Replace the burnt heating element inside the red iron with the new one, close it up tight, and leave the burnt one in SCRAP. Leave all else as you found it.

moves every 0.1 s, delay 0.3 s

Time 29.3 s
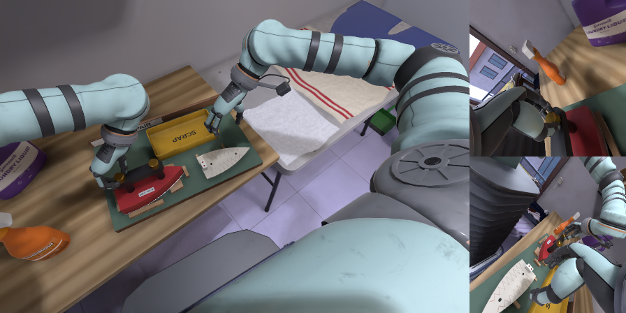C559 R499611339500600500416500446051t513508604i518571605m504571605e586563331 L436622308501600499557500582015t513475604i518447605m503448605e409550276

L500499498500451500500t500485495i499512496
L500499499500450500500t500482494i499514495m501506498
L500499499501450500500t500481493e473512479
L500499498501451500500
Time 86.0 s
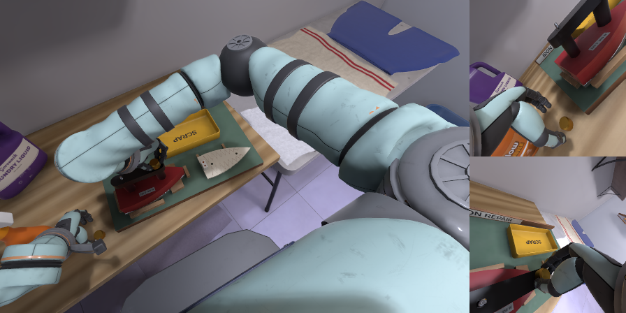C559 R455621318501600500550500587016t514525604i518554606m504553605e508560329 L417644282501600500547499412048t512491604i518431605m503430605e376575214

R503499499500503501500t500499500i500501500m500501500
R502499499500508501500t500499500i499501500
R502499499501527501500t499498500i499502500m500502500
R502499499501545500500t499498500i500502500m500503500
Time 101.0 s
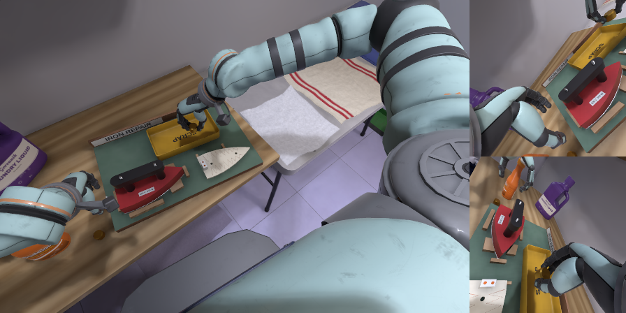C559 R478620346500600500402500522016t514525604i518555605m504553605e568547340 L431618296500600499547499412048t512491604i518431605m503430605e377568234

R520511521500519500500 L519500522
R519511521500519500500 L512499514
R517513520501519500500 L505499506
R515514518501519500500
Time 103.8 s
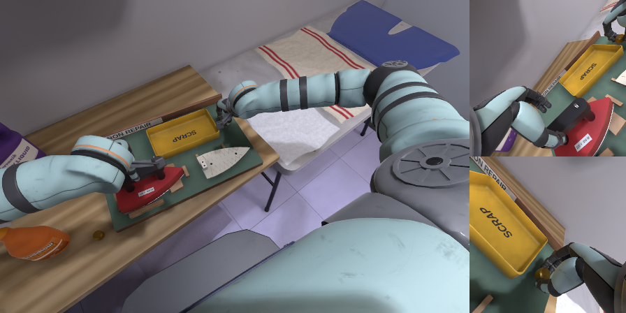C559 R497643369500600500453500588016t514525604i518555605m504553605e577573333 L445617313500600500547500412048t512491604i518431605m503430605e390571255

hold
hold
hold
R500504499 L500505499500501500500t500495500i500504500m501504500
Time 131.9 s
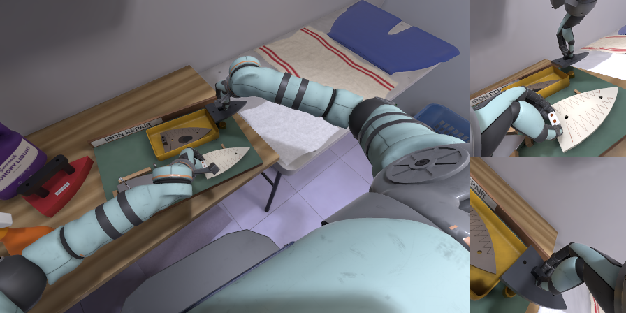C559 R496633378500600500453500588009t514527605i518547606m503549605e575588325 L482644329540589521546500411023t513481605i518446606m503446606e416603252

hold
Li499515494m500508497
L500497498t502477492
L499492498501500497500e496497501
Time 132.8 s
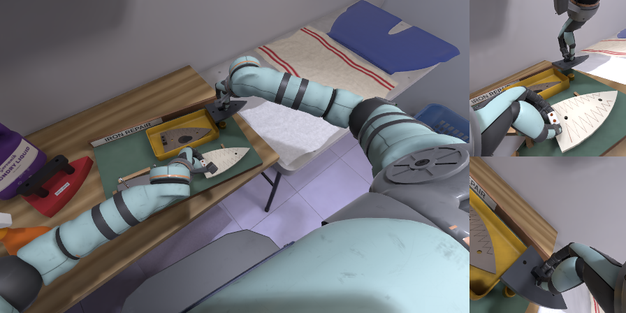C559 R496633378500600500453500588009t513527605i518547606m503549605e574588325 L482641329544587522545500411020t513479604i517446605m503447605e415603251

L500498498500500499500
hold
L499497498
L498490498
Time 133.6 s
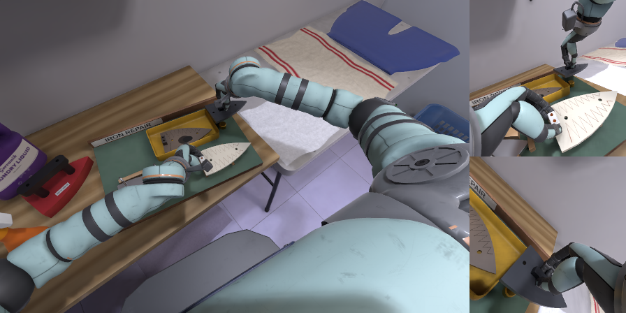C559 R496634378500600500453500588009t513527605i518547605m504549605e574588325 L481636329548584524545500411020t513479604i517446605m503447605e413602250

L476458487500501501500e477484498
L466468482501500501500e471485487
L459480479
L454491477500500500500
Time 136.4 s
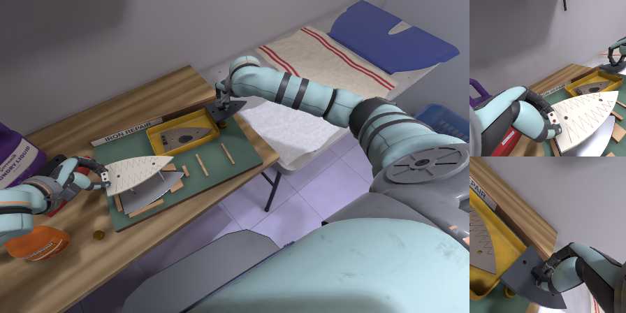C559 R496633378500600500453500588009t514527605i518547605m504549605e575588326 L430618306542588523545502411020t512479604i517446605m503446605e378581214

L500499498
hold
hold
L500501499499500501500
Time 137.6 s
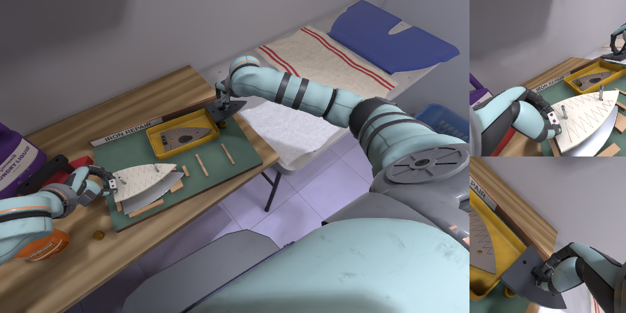C559 R496633378500600500453500588009t514527605i518547605m504549605e575588325 L431629306540589521546500411020t512479604i517446605m503446605e381587214

L499512498502500497500
L499505498
hold
hold
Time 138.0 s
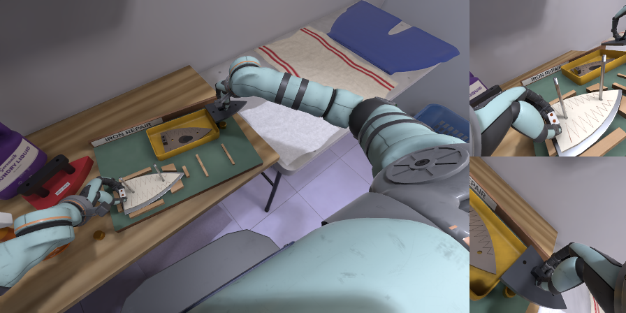C559 R496633378500600500453500588009t514527605i518547605m504549605e575588326 L431642306541589522546500411020t512479604i517446605m503446605e385593212

Lm500507498
R499496498 L500500499t501482495i500512497m500505499
R497490496501500499500 Lt500494499i500504499m500502500
R495483492501501498500 L500499499t500501500i500499500m500499500
R490474486502502497500 L501498499t500501500
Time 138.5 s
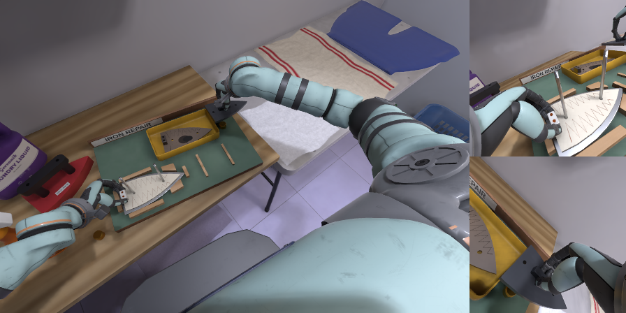C559 R496633378500600500453500588009t514527605i518547605m504549605e575588326 L430643306543587523546501411020t512479604i517446605m503447605e385594211

R485467480503502497500 L501496499t500501500i500498500m500498500
R480465474503502497500 L500488499t500502500i500498500m500497500
R476466469502502496500 L499479498t500505500i500494500m501493500
R473472465502502497500 L492469495t500510500i500489500m501488500
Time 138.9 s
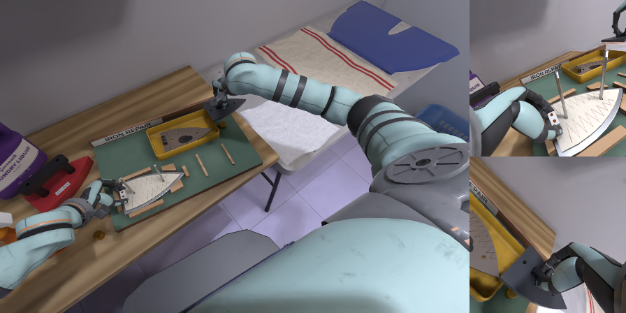C559 R493627375502600502455500589009t514527605i518547605m504549605e573587327 L430643306543587523546501411023t513481605i517445606m503445605e385594211

R472479463502501498500 L484462492500499500500t500509500i500488500m501488500
R471487461 L473465492498497502500m500492500e481465495
R470493461500500499500 L465473495495494505500i501496500
R470496461 L463484503493490507500
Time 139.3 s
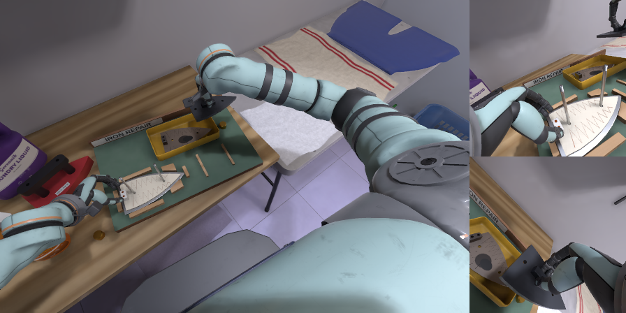C559 R484615362507600506458498591009t514527605i518547605m504549605e563586330 L429635305543587523546501411035t512485605i517438606m503438605e382589211

R470498461 L465493510492488509500
R471498461e462507491 L467498512491487510500
R471498461e462506489 L467499513491487510500
R471498461e461507485 L467499513491487510500
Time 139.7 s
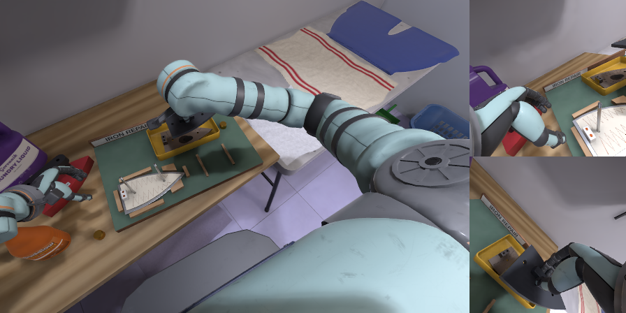C559 R471612346509599507458498591009t514527605i518547605m504549605e548590330 L415624304535591521554498416048t512491605i518430606m503430605e376577210

R472498461e462507482 L468499512491486510500
R473497463t501513495m500498499e465502484 L468499513491486511500
R476497466e469491492 L469499513491487510500
R483498475e478484501 L476499510493490508500
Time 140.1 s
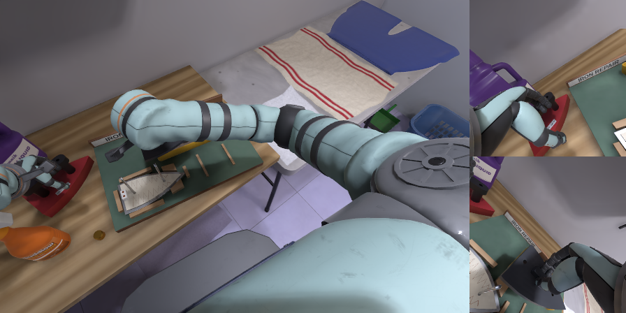C559 R457612329509599506458498591009t514527605i518547606m504549605e531594324 L399624310518597513570496429048t512491605i518430606m503430605e376574219

R491498485e486484505 L484499507495493506500
R497497493e493490504 L492498504498496504500
Re498496502 L499498501
L502498499500500501500
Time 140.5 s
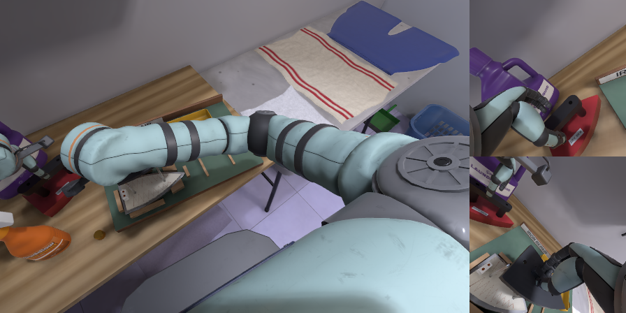C559 R446613315509599507458498591009t514527604i518547605m504549605e518591320 L385625315504600502583498444049t512491605i518430606m503430605e378573230

hold
hold
hold
hold
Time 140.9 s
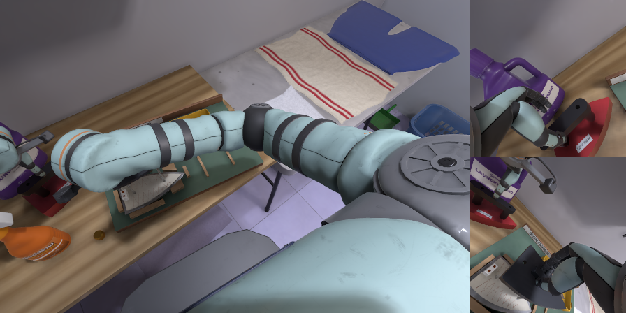C559 R445613313509599506458498591009t513527604i518547605m504549605e516589321 L382625316500600500585500447049t512491605i518430606m503430605e378573232

L502498500
R503497500 L503498500
hold
L502498500
hold
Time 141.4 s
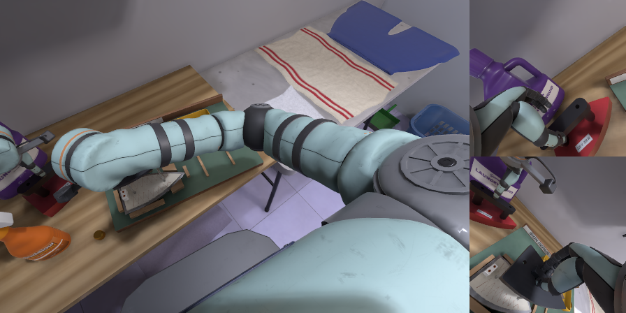C559 R445613313509599506458498591009t513527604i518547605m504549605e516589321 L382625316500600500585500447049t512491605i518430606m503430605e379573232

hold
R501500499501500500500e500497502
R501504498503501500500e499495503
R501505498503501500500e498494503
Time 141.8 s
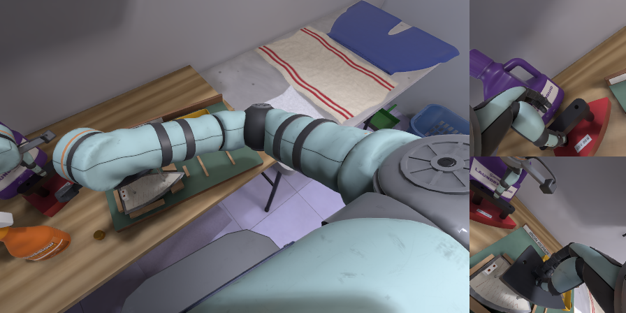C559 R445613313509599506458498591009t513527604i518547605m504549605e517589321 L383625316500600500585500447049t512491605i518430606m503430605e379573232

R501503498502500500500e499494503
R502502499e499496502
R502501499
R502502499500500500500
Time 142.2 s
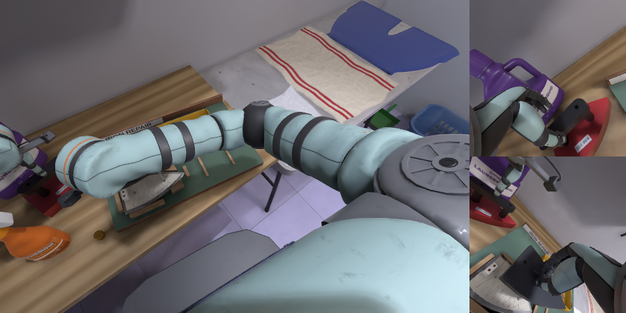C559 R445615313509599509458495591009t513527604i518547605m504549605e516588322 L383625316500600500585500447049t512491605i518430606m503430605e379573232

R501504499
R501505499
R502504499
R502501499
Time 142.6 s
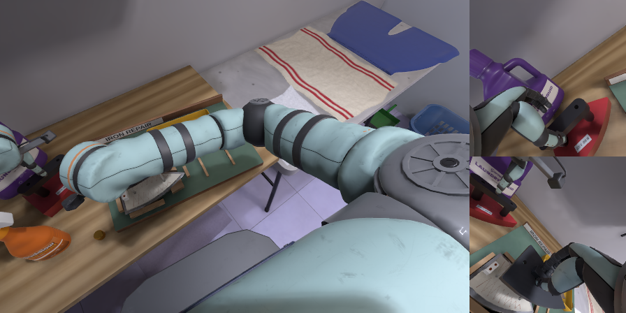C559 R445617313509599510458495591009t513527604i518547605m504549605e517587322 L383625316500600500584500447049t512491605i518430606m503430605e379573232

hold
hold
R501500500
R501504500
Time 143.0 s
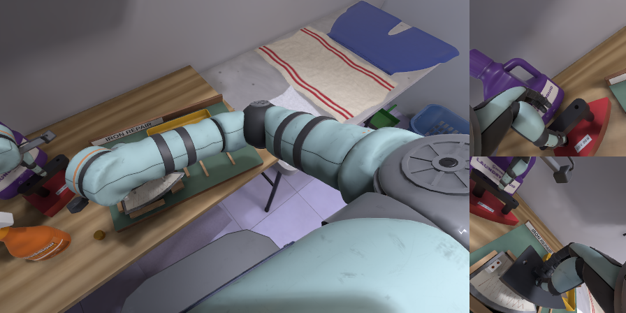C559 R445620313509599510458495591009t513527604i518547605m504549605e517588322 L383625316500600500584500447049t512491605i518430606m503430605e379573232

R501509499
R501514499
R501523499
R502530499
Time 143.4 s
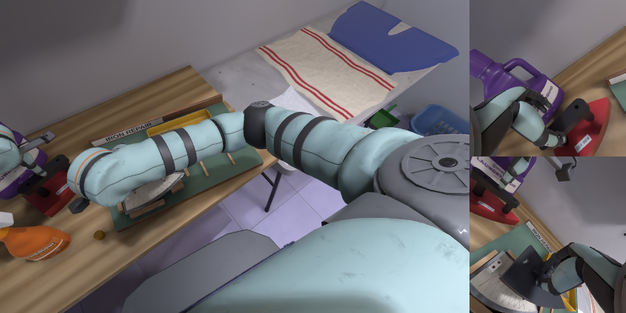C559 R445622313509599510458495591009t513527604i518547605m504549605e517588322 L383625316500600500585500447049t512491605i518430606m503430605e379573232

R502528499500500500500e501504498
R501523500e500502499
R501516500e500502498
R502510499e500501498
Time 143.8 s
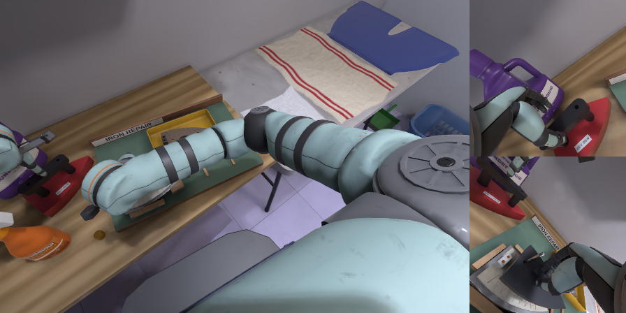C559 R445633313509599510458495591009t513527604i518547605m504549605e518591320 L383625316500600500585500447049t512491605i518430606m503430605e379573232

R502503499
hold
hold
hold
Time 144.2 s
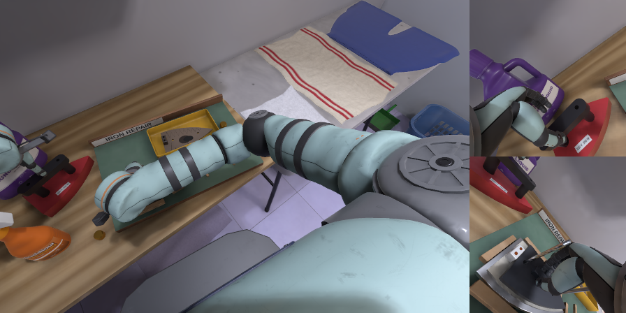C559 R445642313509599510458495591009t513527604i518547605m504549605e519592319 L383625316500600500585500447049t512491605i518430606m503430605e379573232

R501499500t501506499i499494498m500499500 L501505499t500494500i500504500m500505500
R501498500t500501500i500501500m500500501 L501511499
R502497499t500499500m500501500 L501514499i500504500m500505500
R502495499t500499500i500502500m500502500 L501515499t500496500i500505500m500505500
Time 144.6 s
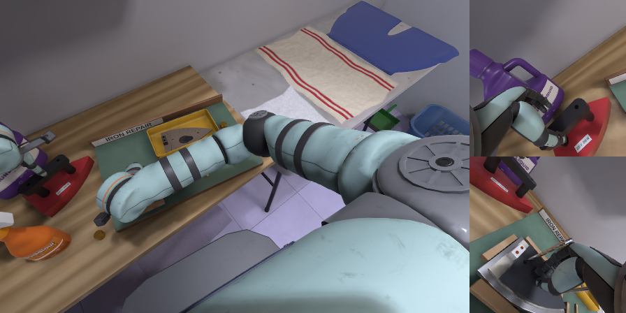C559 R445642313509599510458495591009t513527604i518547605m504549605e519592319 L383625316500600500585500447048t512491605i518430606m503430605e379573232

R501488500t500498499m500503499 L501511499t500496500i500506500m500505500
R501480500t500497500i500502500m500503500 L502506499t500496500i500506500m500505500
R501469499t500492500i500511500m500509500 L502502499t500496500i500507500m500505500
R502460499t500487500i500516500m500513500e496492505 Lt500496500i500507500m500505500
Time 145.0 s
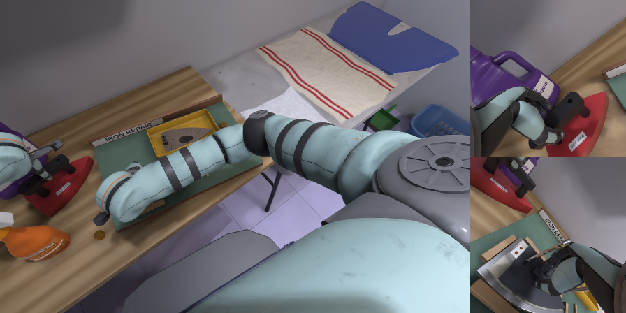C559 R445641313509599510458495591013t513525605i518549606m504551606e519592319 L383632316500600500585500447036t513485605i518436606m503437605e380577232

R502455499t500487500i500516500m500514500e494489505 Lt500495500i500507500m500505500
R503455502t500492500e494482510 Lt500500499i500501500m500505500
R513465512t500497500e506477519 Lt500494498i500505498m500501499
R525478524m499501500e522483523 Lt501488497i499508497m500502498
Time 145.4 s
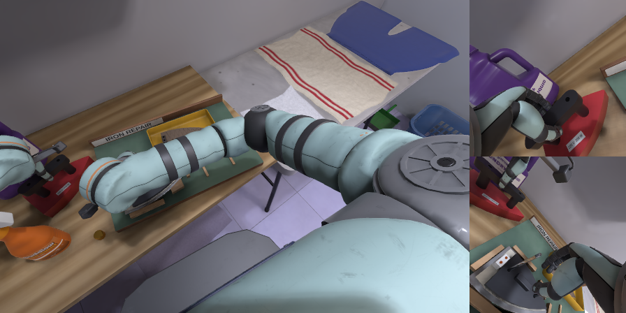C559 R445626313509599510458495591033t513516604i518562606m504562606e518590321 L383634316500600500585500447025t513481605i518443606m503443606e380578232

R532490532 Lt501483496i499511497m500503498
R536499536 Li499510497
R537501537 Lm500504499
R536501536 L501496499
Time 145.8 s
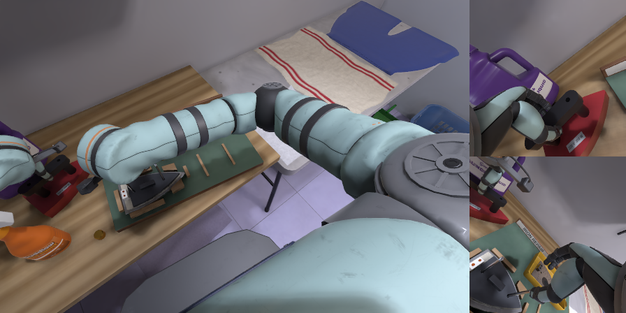C559 R452613321509599510458494591045t513511604i518568606m504568606e522582328 L383634316500600500584500447023t513481604i518445605m503444605e381578232

R535501536e545498505 L501489499
R535501536e544497502 L501480499
R536502536 L501468499
R536502536 L501458500
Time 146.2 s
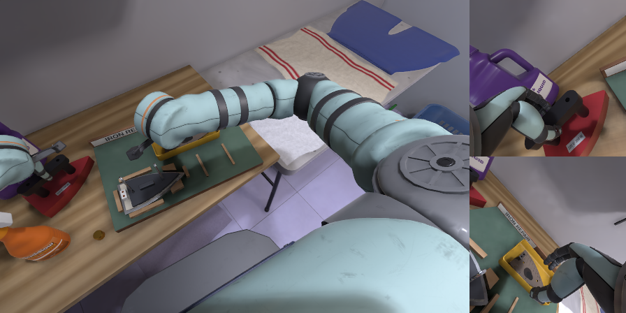C559 R468614337509599510458495591045t513511604i518568606m503568606e542581334 L383633315500600500584500446023t512480604i517445605m503444605e380577232

R536504536 L502451500
R535509535499500501500 L503447499e493473505
R531519531498499502500 L508448499500501500500e494472506
R527528526497498504500 L515452499500503500500
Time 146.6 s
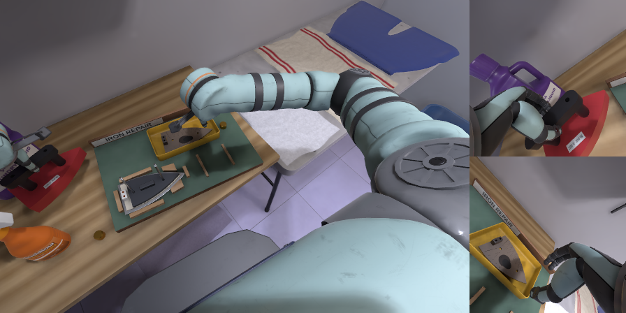C559 R483616353509599510458495591045t513511604i518568606m503568606e561578335 L383619316500600500585500447023t512480604i517445605m503444605e378572232

R519534519495497505500 L529464498499507500500
R512537511495497505500 L543478497499510500500
R506530505496498504500 L550490497500512500500
R502519501497498503500 L552498497500513499500
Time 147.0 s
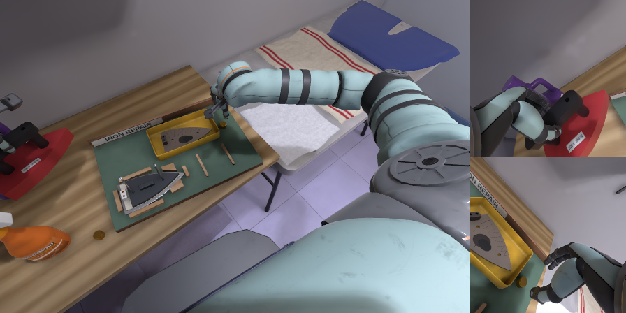C559 R496626366505600506456497590045t513511604i518568606m503568606e577576331 L388598315500600500583501444023t512480604i517445605m503444605e375561233

R500509499 L551501497500513499500
L552502496500513499500
L553501496500513500500
L552501496499513500500
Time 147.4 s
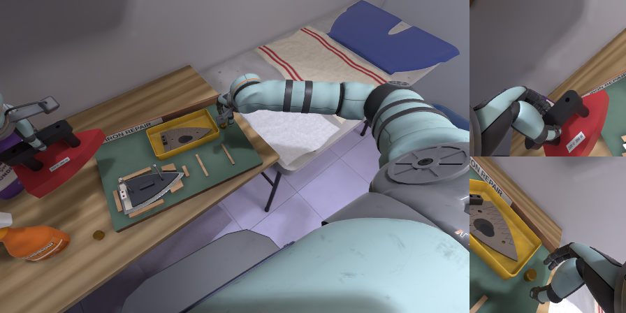C559 R498638369500600500453500588045t513511604i518568606m503568606e579580328 L409595314500600500571500429023t512480604i517445605m503444605e377558239

L549501497499512499500e517507524
L544501497500511499500
R500498499 L533500497500509500500
L521500497500506500500
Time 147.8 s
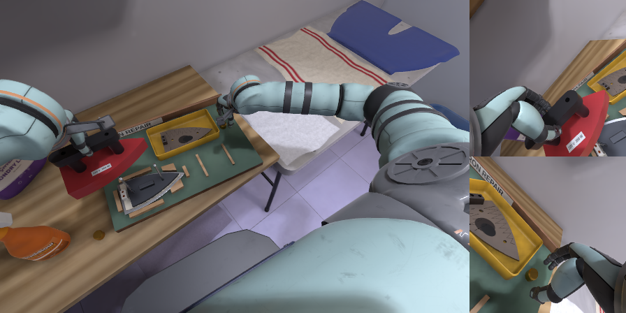C559 R497639369500600500453500588045t513511604i518568606m503568606e579581328 L432596313499600500555500417023t512480604i517445605m503444605e383559250

L510499498
hold
hold
hold
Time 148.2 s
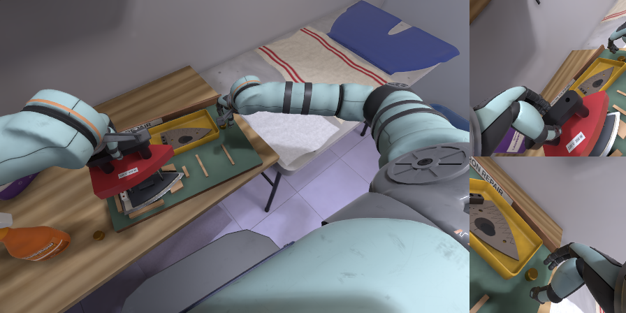C559 R497639369500600500453500588045t513511604i518568606m503568606e579581328 L445597313499600500545500411023t512480604i517445605m503444605e389561258

hold
R499498498 L499498498
L498498498
R499498498
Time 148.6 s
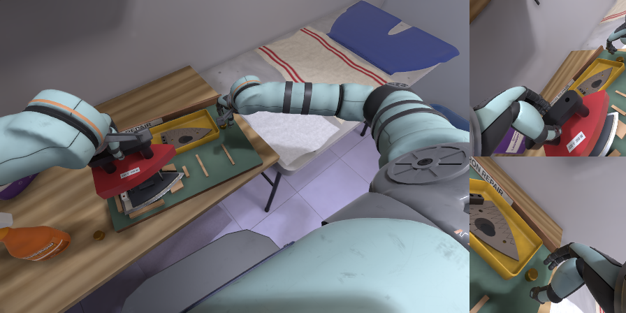C559 R497639369500600500453500588045t513511604i518568606m503568606e579581328 L445597313500600500545500411023t512480604i517445605m503444605e389561258

hold
L500498498
hold
R498502500t500505500i500495500m500494500 L500500499
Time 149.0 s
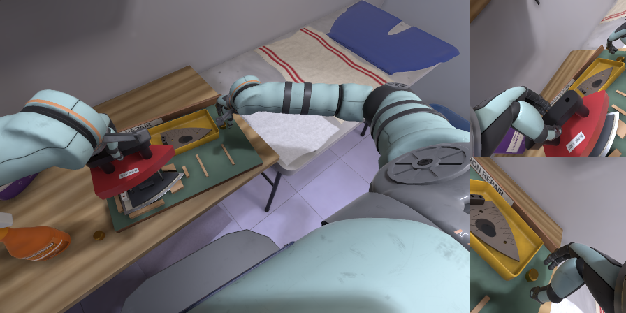C559 R497639369500600500453500588045t513511604i518568606m503568606e579581328 L444597312500600500545500411023t512480604i517445605m503444605e389561258

R495509501 L500505499
R495513501t500505500i500494499m500494499 L500510499
R496515500t500504500i500494500m500494500 L500514499
R497513500t500504500i500494500m500495500 L501514500501500500500
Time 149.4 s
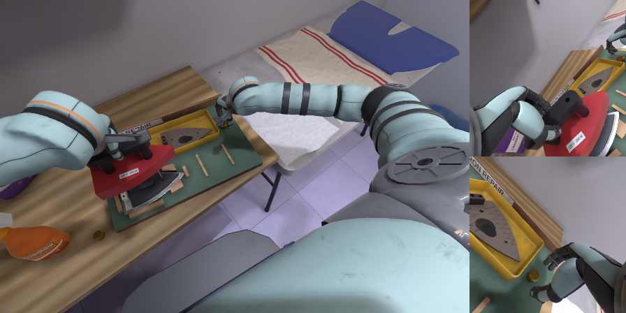C559 R496640369500600500453500588040t513513604i518566606m503565606e578581328 L444598313500600500545500411023t512480604i517445605m503444605e389562258

R499509499t500504500i500495500m500495500 L501511500
R500504499t500504500i500494500m500494500 L501506499
Rt500504500i500494500m500495500 L500503498
Rt500504500i500494500m500495500 L500503498
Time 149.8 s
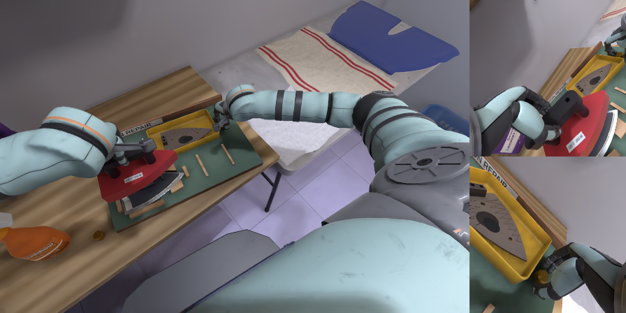C559 R495647369500600500453500588028t513518604i518559606m503558605e576585327 L445604313500600500546500411023t512480604i517445605m503444605e390567256

Rt500504500i500494500m500494500 L500506498
Rt499500500i500499500m500494500 L500507499
Rt500505499i499497499m500499499 L500507499
Rt501511497i499494497m501499498 L500507499
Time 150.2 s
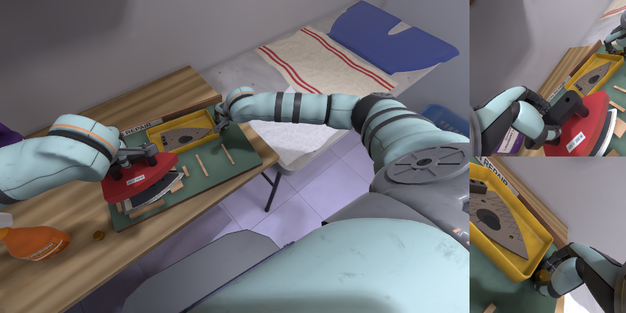C559 R495648370500600500453500588019t513521605i518553606m503552606e575586327 L445607313500600500546500411023t512480604i517445605m503444605e390569256

Rt501516496i499492497m501498498 L500507499
Rt501514496 L500505499
Ri500491497m500495498 L500502498
Rt501510497i500492498m500495498 L500499498
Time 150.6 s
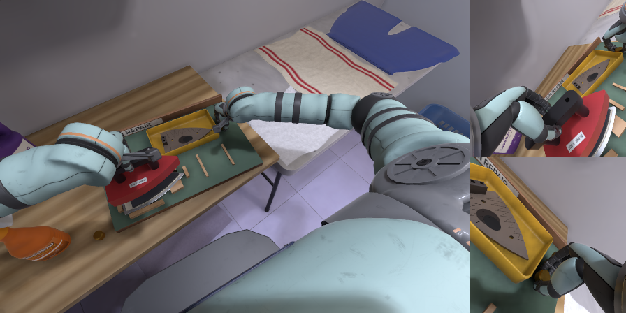C559 R495648370500600500453500588017t513522604i518551605m503551605e575586327 L445611313500600500546500411023t512480604i517445605m503444605e390572255

hold
Ri499493498
R500494499t501511498 L500499499
R500486498e501491505 L500502499
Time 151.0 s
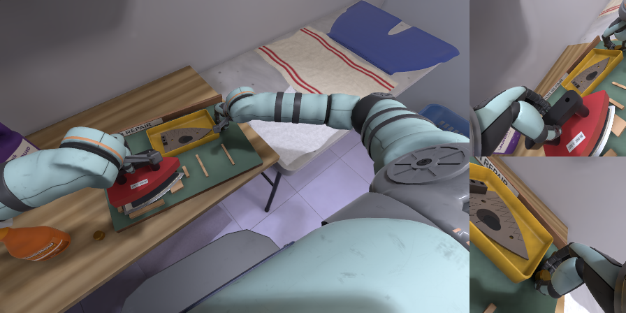C559 R495648370500600500453500588016t513522604i518551605m503552605e575586327 L445613313500600500546500411023t512480604i517445605m503444605e390573254

R501476495 L500507499500499500500
R501466489 L500513498
R503462480t501512497 L500518498
R504463469t501514496i500492497 L500521498
